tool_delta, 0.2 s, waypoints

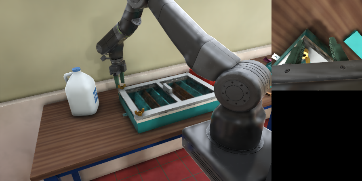R -129 437 972, 0 100 0, 36 0 93, 52. Base. Camera 533, -4 45 89, 100 9 0

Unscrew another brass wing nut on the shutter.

R492482500501501489501 B500500500
